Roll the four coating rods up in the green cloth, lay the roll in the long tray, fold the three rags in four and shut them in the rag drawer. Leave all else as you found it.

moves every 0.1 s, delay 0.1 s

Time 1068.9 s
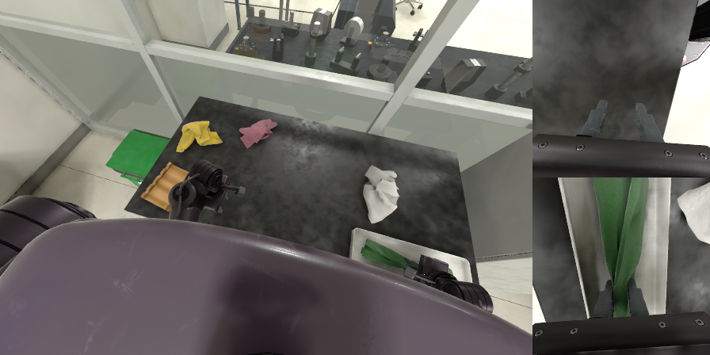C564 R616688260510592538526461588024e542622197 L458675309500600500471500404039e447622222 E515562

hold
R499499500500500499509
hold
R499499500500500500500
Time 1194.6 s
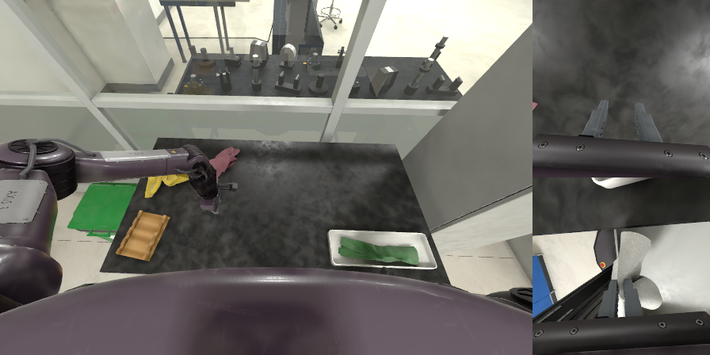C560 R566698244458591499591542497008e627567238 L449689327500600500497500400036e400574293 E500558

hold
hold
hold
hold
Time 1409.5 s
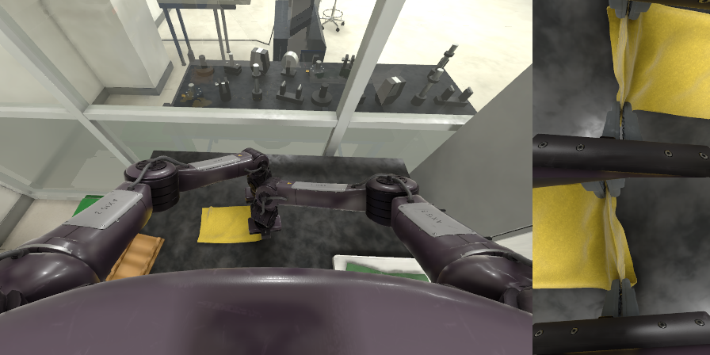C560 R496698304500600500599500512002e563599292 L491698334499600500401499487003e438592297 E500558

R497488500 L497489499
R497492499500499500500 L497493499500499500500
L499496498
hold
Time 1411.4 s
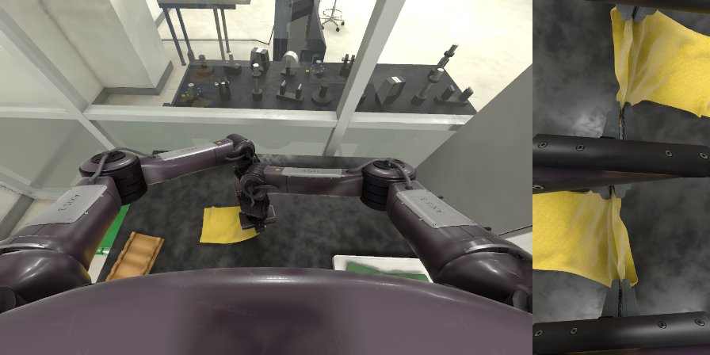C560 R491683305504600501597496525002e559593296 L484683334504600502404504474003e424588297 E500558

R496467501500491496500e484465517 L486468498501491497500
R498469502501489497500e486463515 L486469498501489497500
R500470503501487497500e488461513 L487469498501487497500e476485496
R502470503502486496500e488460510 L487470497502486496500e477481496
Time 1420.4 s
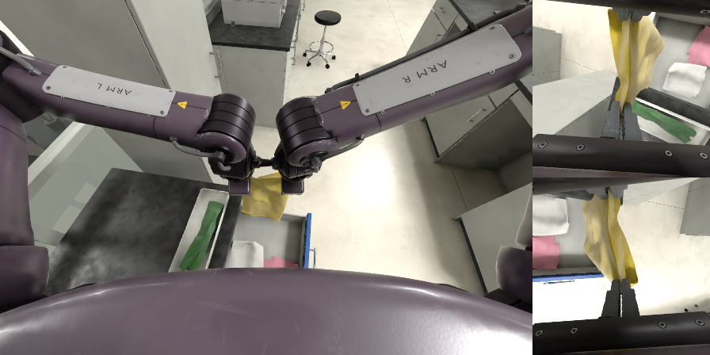C560 R512624321500593537500463593002e573520298 L482624321499593538501538407003e414538301 E500558

B500495474
B500496481
B500497487
hold
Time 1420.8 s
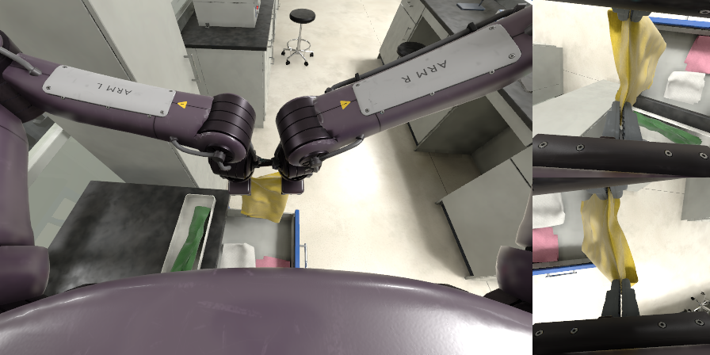C560 R512624321501593537500463593002e573520298 L483624321499593538501538407003e414538301 E500558

hold
hold
hold
hold
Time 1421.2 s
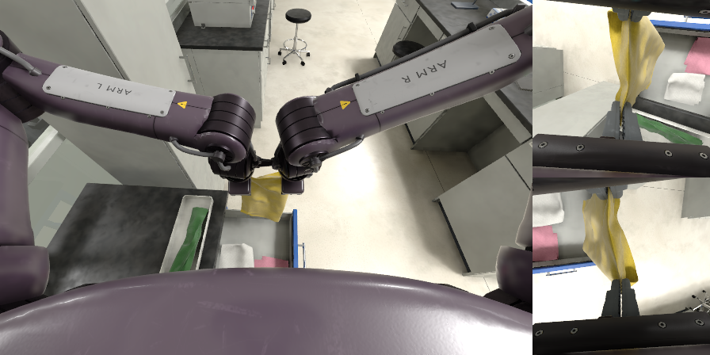C560 R512624321501593537500463593002e574520298 L483624321500593538501538407003e415538301 E500558

hold
hold
hold
hold
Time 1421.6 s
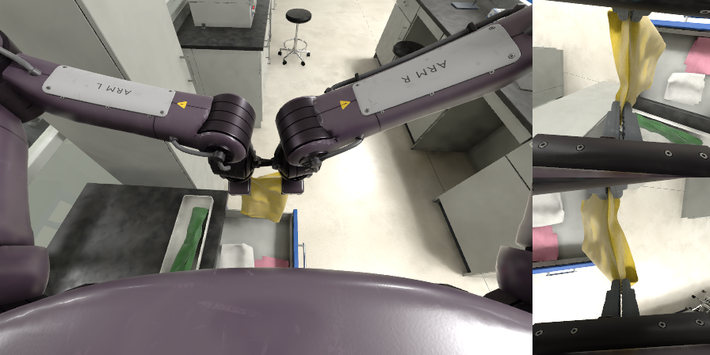C560 R512624321501593537500463593002e574520298 L483624321500593538501538407003e415538301 E500558

R500500499 L500500499
R500505499e500507500 L500505499e499507500
R500513498e500515500 L500513498e499515500
R500520498e500521501 L500520498e499521500
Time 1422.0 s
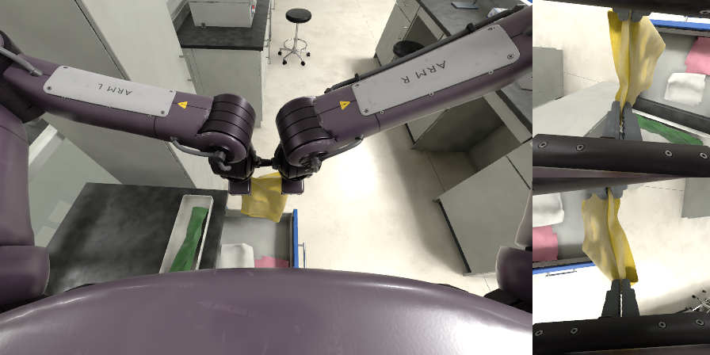C560 R512625321501593537500463593002e574520298 L483625321500593538501538407003e415537301 E500558

R500524499e499524502 L500524499e500524501
R500525500e499525502 L500525499e500524501
R500522499e500523501 L500522499e500522500
R500519498e501521500 L500519499e499521500
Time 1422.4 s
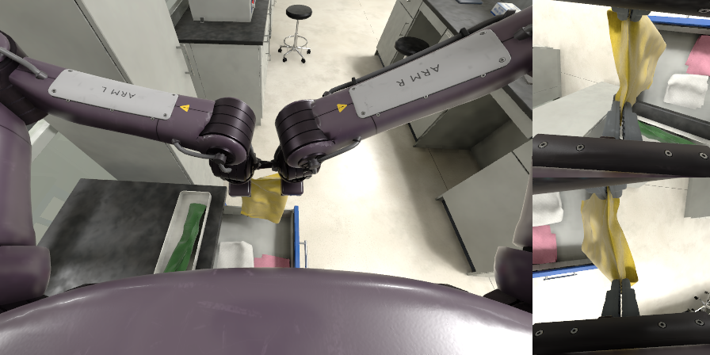C560 R512626321501593537500463593002e573520298 L483626321499593538501538407003e415537301 E500558

R500517498e501520500 L501517498e499520500
R500518499e501520500 L501517498e500520500
R500515499e502518499 L500514499e499518499
R500507499e502511498 L500507499e498511499
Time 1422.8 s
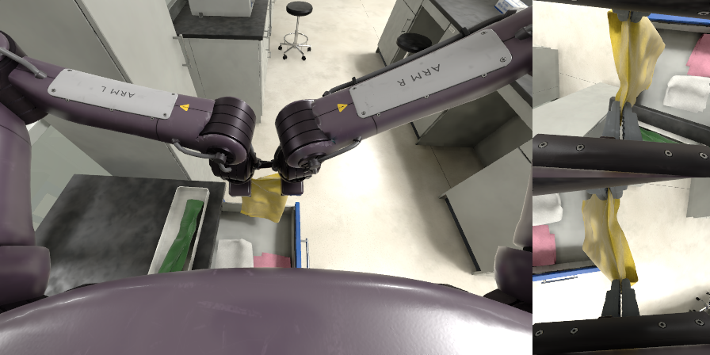C560 R512625321501593537500463593002e573521298 L483625321500593538501538407003e415538301 E500558

hold
hold
hold
hold
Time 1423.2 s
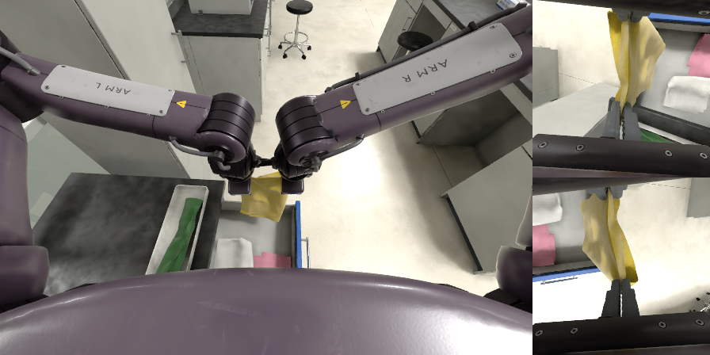C560 R512624321501593537500463593002e574520298 L483624321500593538501538407003e415538301 E500558

hold
hold
R501501499 L500501500
R501502500 L501503500e502496500
R501503501 L502506501500501500500e504494500
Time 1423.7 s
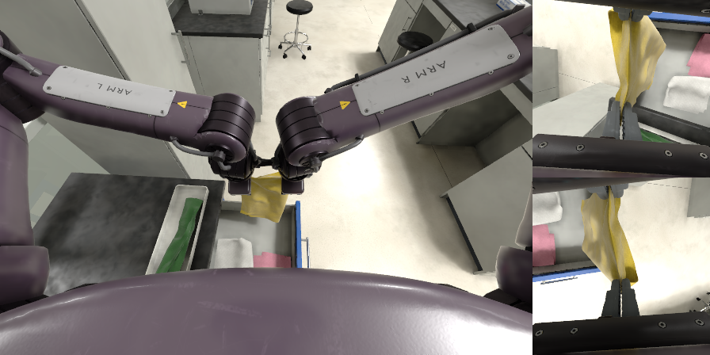C560 R512625321501593537500463593002e574520298 L483625321500593538501538407003e415538301 E500558

R502505502500501500500 L503509503e504496501
R502507503 L503511504499501500500e505496501
R502509503500501500500 L503512505499502500500e507495501
R502509503 L502513505e506501502
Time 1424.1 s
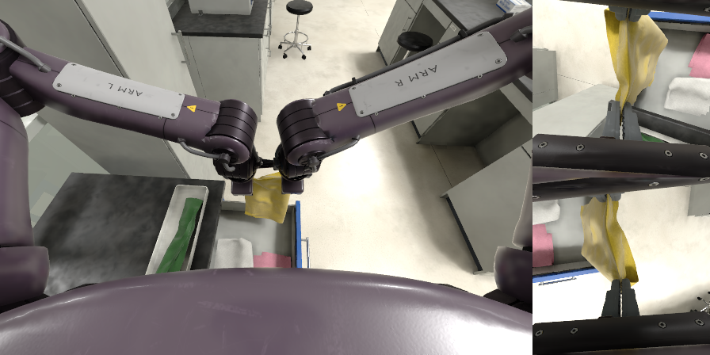C560 R513628323501593537501463593002e573523299 L484630323500593537499537407003e418535302 E500558

R502508503500501501500 L502513505500502500500e503505502
R502508504500502501500 L503513505
R502509504 L503512505500501500500
R502509504499501500500 L503513505499501500500
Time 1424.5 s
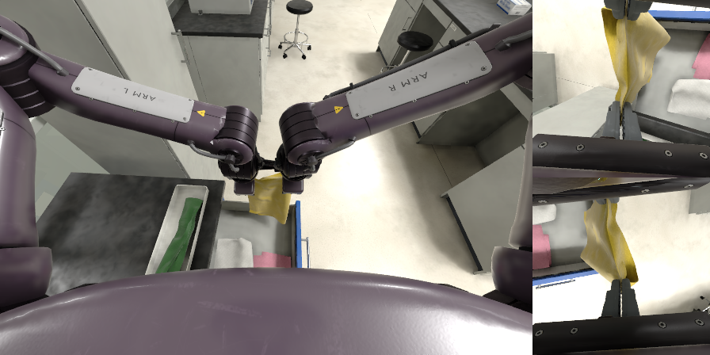C560 R514632325501593536503464593002e574525300 L485636326501593536497536407003e420537303 E500558

R502509504 L502513504e499515503
R501509504 L502513505500501500500
R501509504 L501513505
R501509504 L502513504
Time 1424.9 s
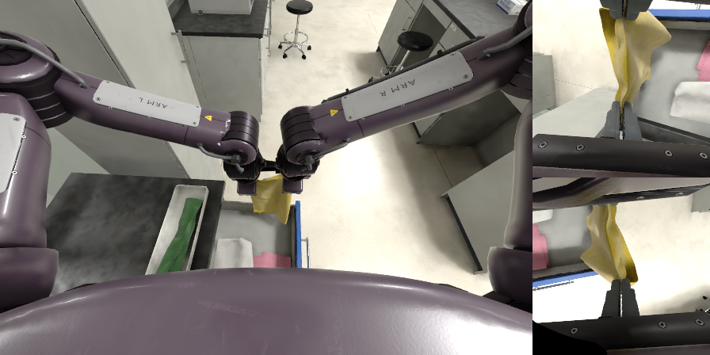C560 R515637328501593535503465593002e574528301 L486642329501594535497535407003e420543304 E500558

R501509504 L502513504
R501510504499500500500 L502513504499500500500
R501510505 L502513505
R501508505 L501512504
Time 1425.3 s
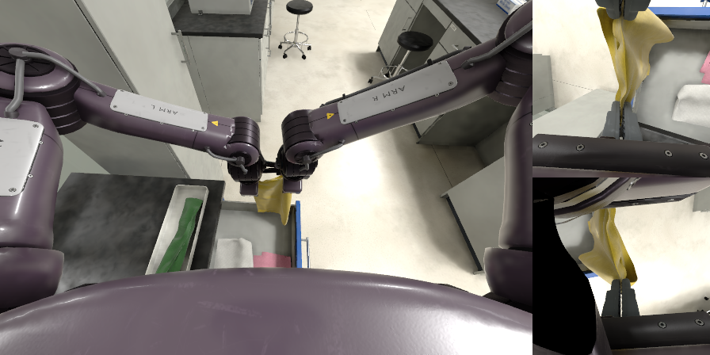C560 R515641330501594535503465594002e573531302 L487648331501594535497535406003e421546305 E500558

R500507503 L501510503
R500505502 L501506502
R500502501 L500503500
L500501499
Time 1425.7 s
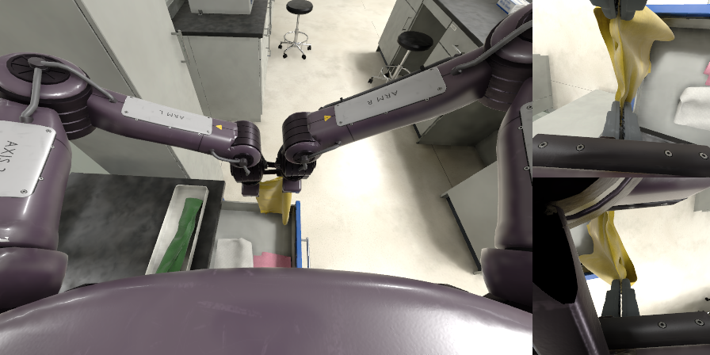C560 R515644332501594535503465594002e573533303 L487652333501594535497535406003e423549305 E500558

R500500499
hold
hold
hold
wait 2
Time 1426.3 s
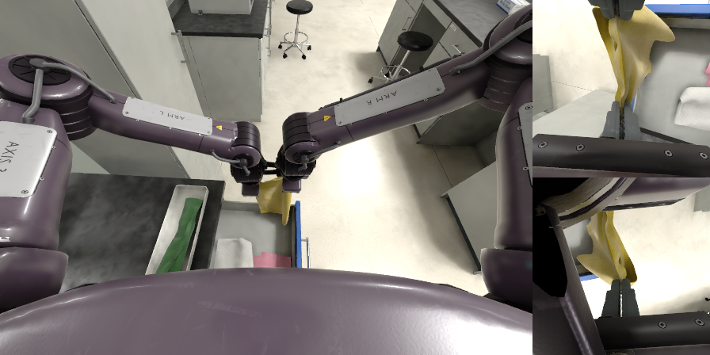C560 R515644332501594535503465594002e573534303 L487652333501594535497535406003e423549305 E500558

L500498499
L499497499
R500499500 L499496500
R500499501 L499495500
R501500501 L499493499
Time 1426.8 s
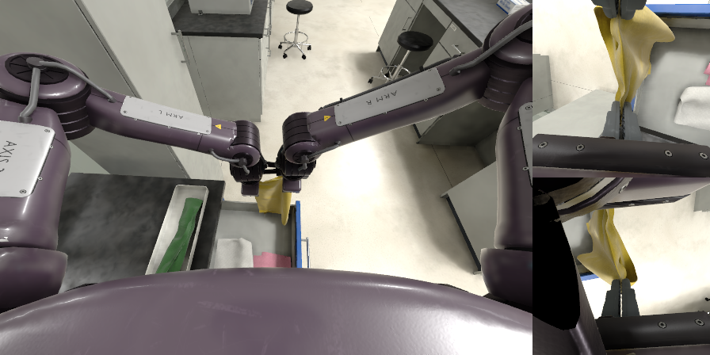C560 R515644332501594535503465594002e573533303 L487651333501594535497535406003e422548305 E500558

R501500501 L498493499
R501500502 L498493500499500500500
R500500502 L498492500
R500500501499500500500 L498493500
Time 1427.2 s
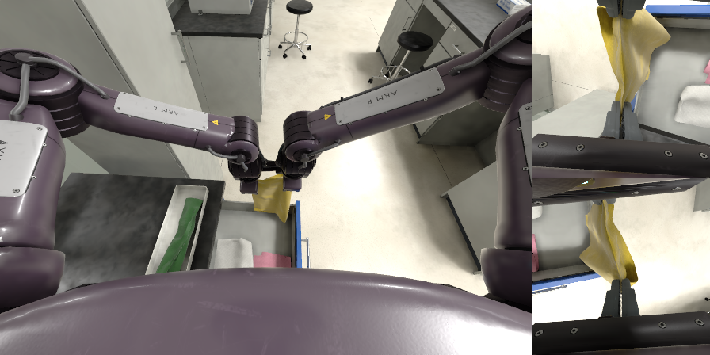C560 R516644333501594535503465594002e573534303 L486648333501594534497534406003e421546305 E500558

R500499500 L499494499
R500499500 L499495499
hold
hold
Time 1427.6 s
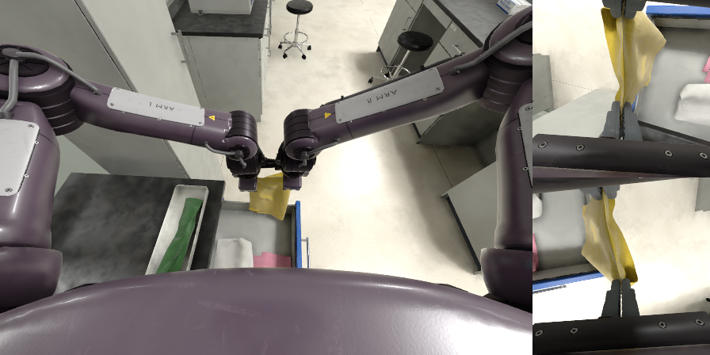C560 R516644334501594534503466594002e573534303 L486646334501594534497534406003e420545304 E500558

L500499499
hold
hold
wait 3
R500499500501500500500e498498500 L500499499501501500500
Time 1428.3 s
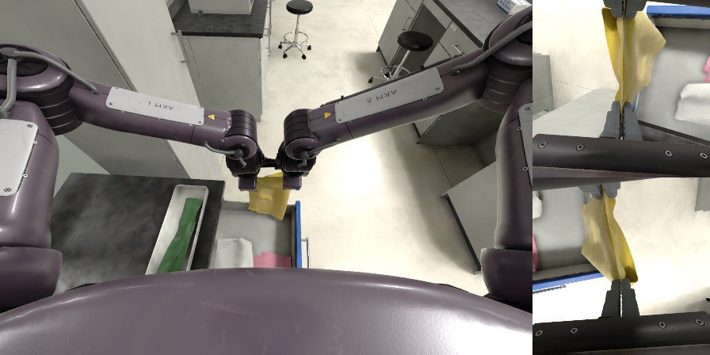C560 R516644334501594534503466594002e573534303 L486646334501594534497534406003e420545304 E500558

R500499500503500500500
R500500499505500500500 L500500499502500500500
R500500499507500500500 L500500499503500500500
R500500500509501500500 L500499499504500500500e501498500
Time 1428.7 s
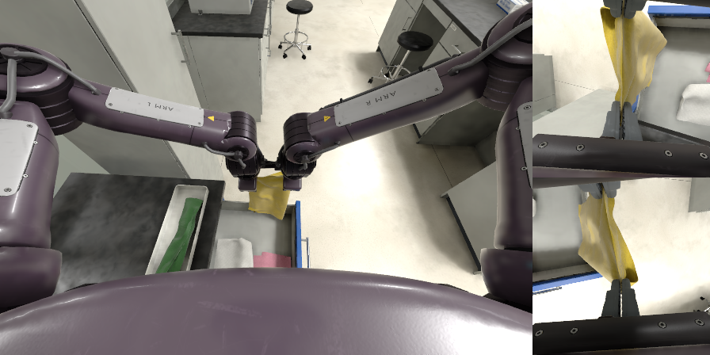C560 R516644334501592539503461592002e573533303 L486646334501593536497536407003e420545304 E500558

R501500501510501500500 L500499499505500500500e504497501
R501500500510500499500e498509503 L500500500505500500500e502500501
R500500500510500499500e502515503 L500499500505500500500
R500500500510500500500 L500499500504500500500
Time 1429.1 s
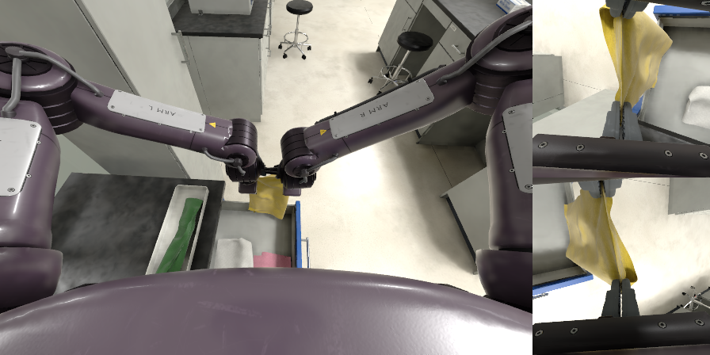C560 R516645335502585552503448585002e571536304 L486646334502590543497543410003e421545305 E500558

R500500500510500500500 L500499500504501500500
R500500500509500499500 L500499500505501500500
R500500500508500499500 L500500499504500500500
R500499500506500500500 L500500499502500500500
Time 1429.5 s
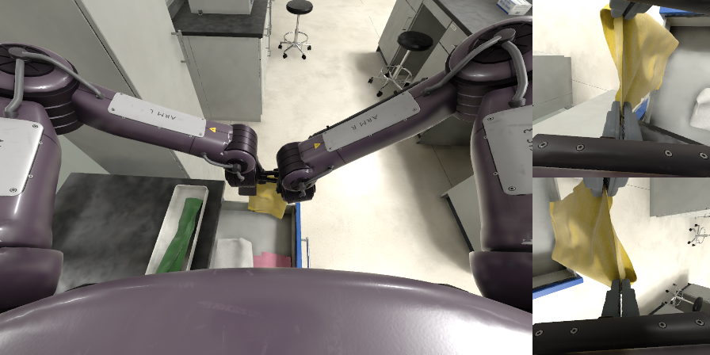C560 R516645336502577563503437577002e568540305 L486646335502588548496548413003e421545305 E500558

R500499499504500500500 L500499499502500500500
hold
hold
hold
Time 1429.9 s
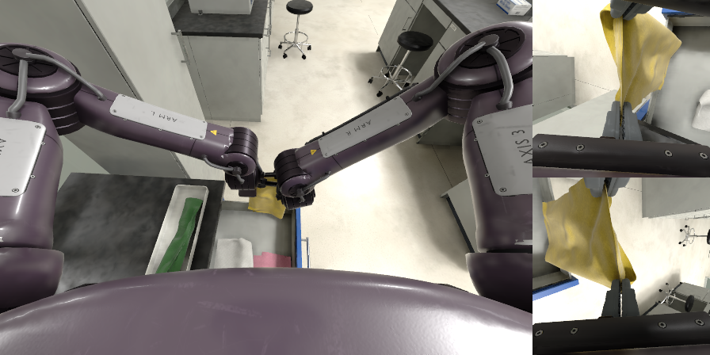C560 R516645336502574567503433574002e567541306 L486646335502587550497550414003e421546305 E500558

hold
R500500497 L500500499
R501501495 L500501498
R501502492499500500500 L500503496
R500503489 L501504494
R500504486499501500500 L501504493
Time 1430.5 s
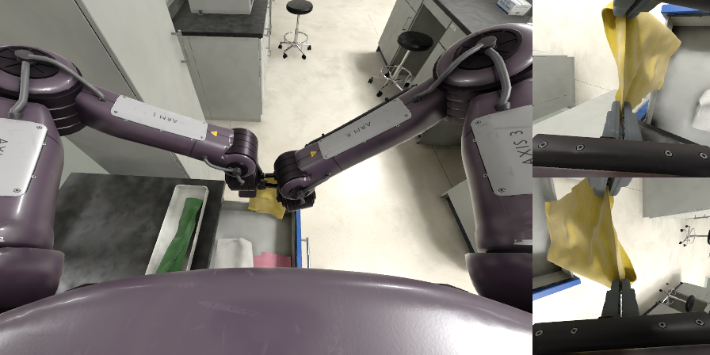C560 R516646334502575566503433575002e567542306 L486647334502587550497550414003e422546305 E500558

R500505485498501500500 L501504493
R500504485498500500500e496502501 L502504493500500500500
R500503484498500500500 L502504493
R501503483497500500500 L502503492499500500500
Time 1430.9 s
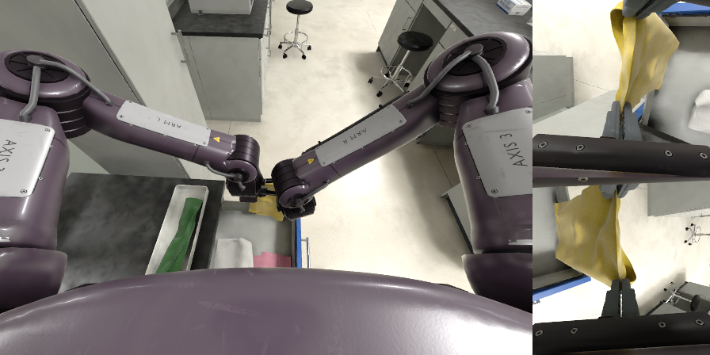C560 R516648328503576564503436576002e565544307 L486649331502587550497550413003e423548305 E500558

R500503482496500500500 L502503491498500500500
R500502482496500500500 L503503491
R500503483496500500500 L503503491499500500500
R501504485496500500500 L502504490498500500500
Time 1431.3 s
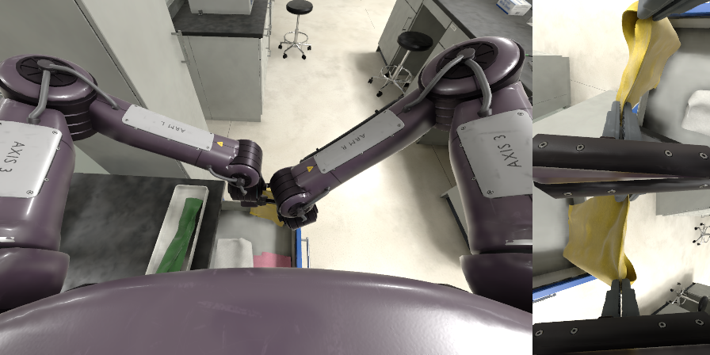C560 R516650321503580560503440580002e564545307 L487651328502588548497548412003e424550306 E500558

R501506486495500500500 L502507489498500500500
R500509488495500500500 L501510489498500500500e505504502
R500511489495500501500e505503499 L500511490498500500500
R501512489495500501500e504503500 L500512490498501500500
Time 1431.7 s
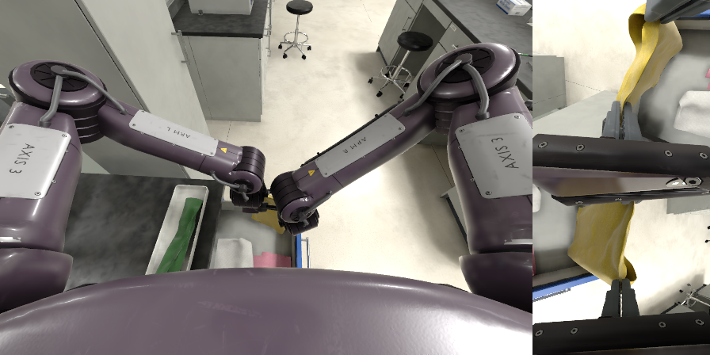C560 R517652315502584554503446584002e565547307 L488654324502589545497545411003e426551306 E500558

R501512490495500500500 L500512490
R500511492495500500500 L500511491499500500500
R499509493496500500500 L500510493
R500506495498500500500 L500507495499500501500
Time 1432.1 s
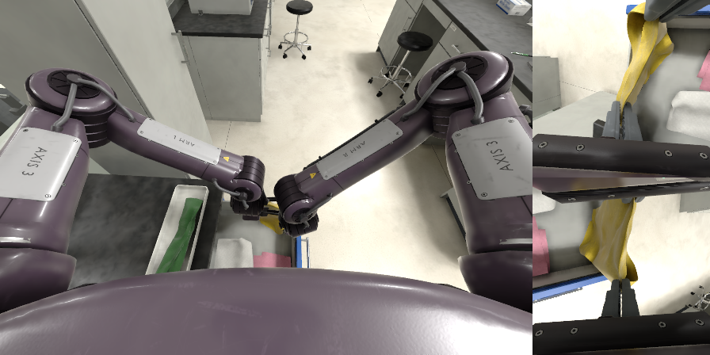C560 R517658312502588547504453588002e566550307 L488660320502590543497543410003e427555306 E500558

R500504496499500500500 L500504497
hold
hold
hold
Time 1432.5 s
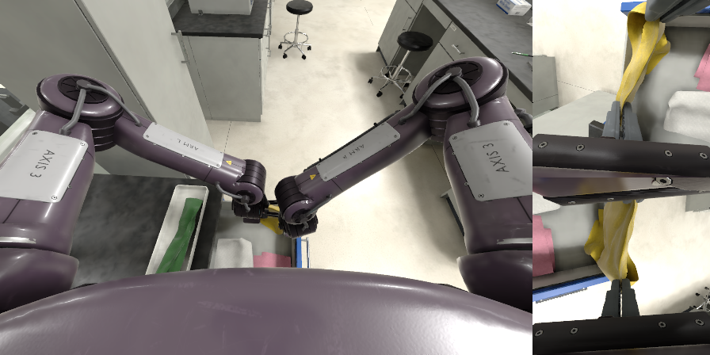C560 R517660310502589546503454589002e566551307 L488662319501591542496542409003e428556307 E500558

L500499499
hold
hold
R499499499
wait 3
R500497499 L500497499
R500495500 L499494499
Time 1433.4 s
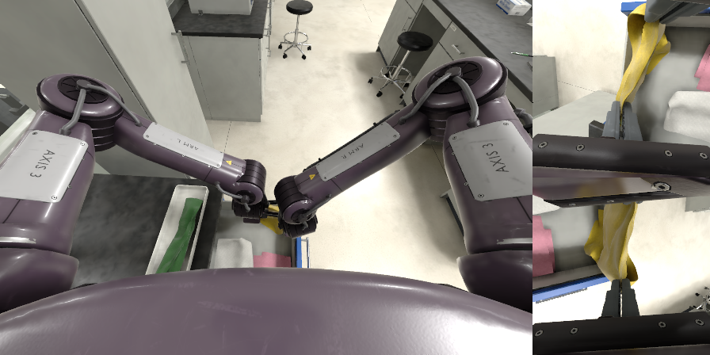C560 R517660310502589546503454589002e566551307 L488662319501591542496542409003e428556307 E500558

R500491502 L499490500
R499488504 L499487502
R499486507 L498486503
R499485508 L498485504
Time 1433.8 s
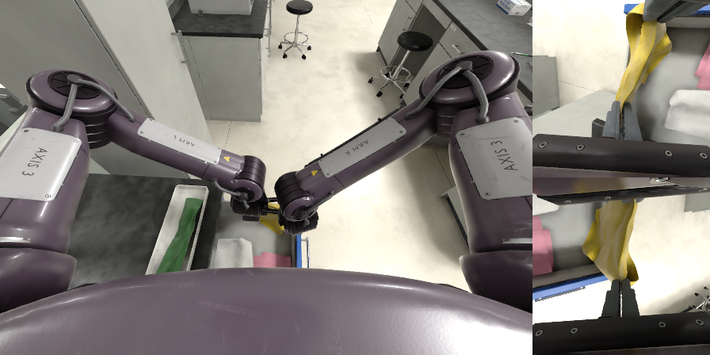C560 R516657312502589546503454589002e567549307 L488658320501591542496542409003e426554306 E500558

R499485509 L499484505
R499487509 L498486505
R499489510e506488497 L498488505500500500500
R499490511 L499489506
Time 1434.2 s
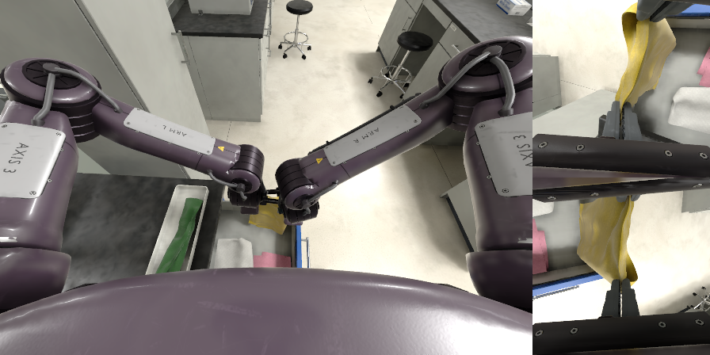C560 R516651316502589546503454589002e570544306 L487652322501591542496542409003e424550306 E500558

R499490512499500500500 L498489507
R499491513 L498490508e496490498
R499492515 L499492509
R500494515499500500500 L499493510
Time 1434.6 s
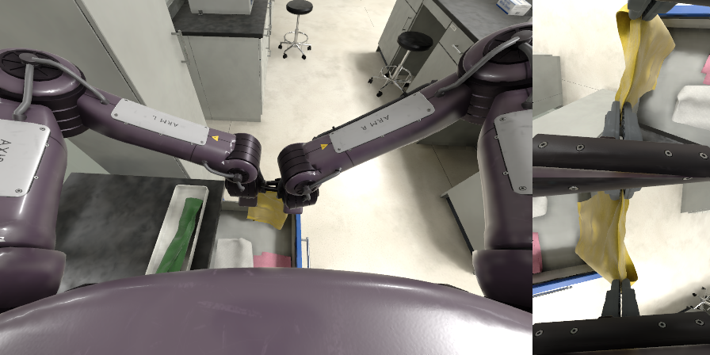C560 R516646323502589545503455589002e573540304 L486647327502591542496542409003e422546305 E500558

R500496515 L499495510
R499497515 L499496510
R499498516 L499498510
R499499515499500501500 L499499510
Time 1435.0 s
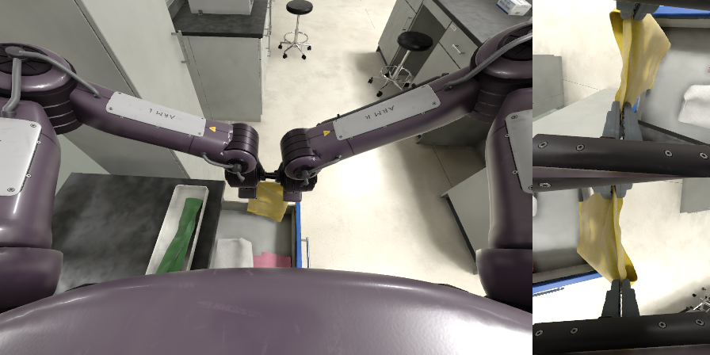C560 R515645329502590544503456590002e574539304 L486645331501591542496542409003e421545304 E500558

R499500513 L499500509
R500500511499500500500 L499500508
R500500507e496499501 L500500504
R499500504 L500499502
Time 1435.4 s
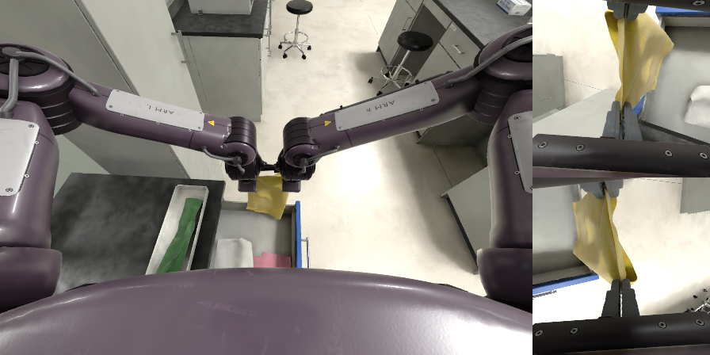C560 R515645336501591542504458590002e575540304 L485646335501591542497542409003e420545304 E500558

hold
hold
hold
hold
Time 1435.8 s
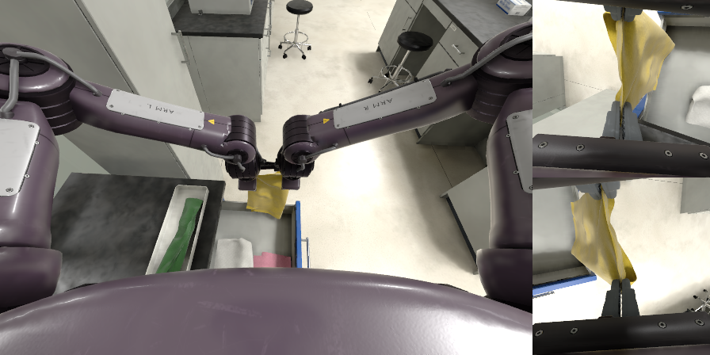C560 R515645337501591542504458591002e575539304 L485646336502591542496542409003e420545304 E500558

hold
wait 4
R500501499 L500502499
R501503499 L500505499
R501507499 L500508499
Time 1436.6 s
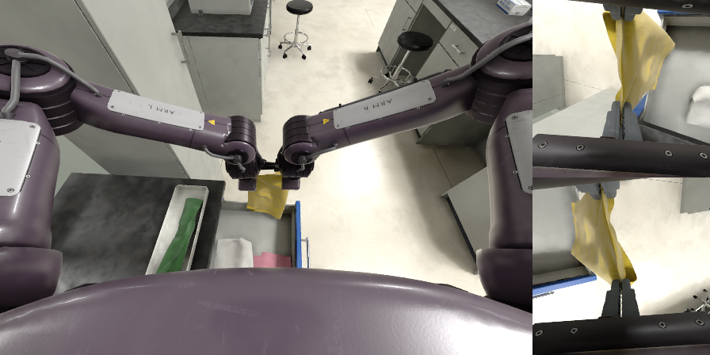C560 R515646337501591542504458590002e575539304 L485646336501591542496542409003e420546304 E500558

R500509499 L500511498
R500509498 L500512498
R501508497 L499511497
R501507493 L500508494
